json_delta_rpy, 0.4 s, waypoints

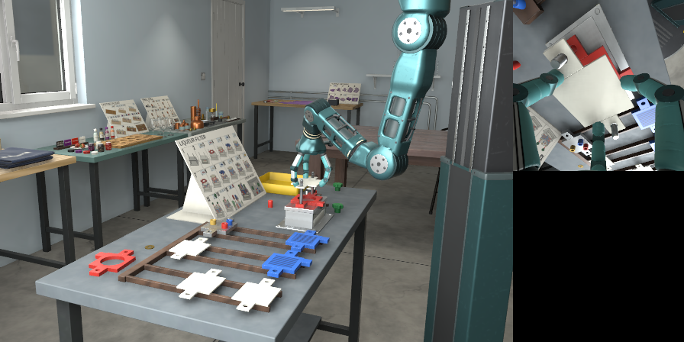R 276 -297 939, 1 0 -100, 0 100 0, 82, tips 0 -56 152, 34 20 152, -46 27 152. Base. Camera 615 1201 1316, -11 -97 -22, -99 11 1

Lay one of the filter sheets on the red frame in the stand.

{"arm": {"position": {"x": 0.0, "y": -0.1, "z": -14.8}, "rotation": {"roll": -0.2, "pitch": 0.6, "yaw": 0.0}, "grip": 0.46, "thumb": {"thumb_x": 0.0, "thumb_y": 28.4, "thumb_z": -4.7}, "index": {"index_x": -31.0, "index_y": -15.0, "index_z": -13.0}, "middle": {"middle_x": 38.0, "middle_y": -16.0, "middle_z": -10.0}}, "base": {"forward": 0.1, "left": 0.0, "turn_left": 0.0}}
